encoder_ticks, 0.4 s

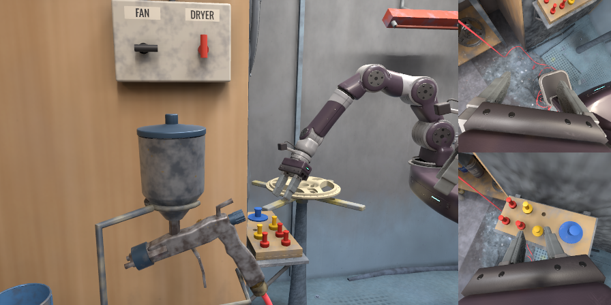R joints -4 25 38 81 80 24 70, 567 -38 120, 44 42 -79, 68 -73 -1, 40. L joints 55 -18 1 145 33 51 78, 244 317 271, 39 -20 -90, -44 -90 0, 94. Torso joints 701. Base. Camera 632 1087 473, 10 -98 -19, -100 -10 0
2000,2334,2480,2971,2955,2325,2844,40,2672,1842,2059,3701,2418,2632,2936,94,701,0,0,2048

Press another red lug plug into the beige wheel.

1912,2438,2402,2913,2890,2337,2908,40,2673,1841,2059,3702,2418,2634,2935,94,701,0,0,2048
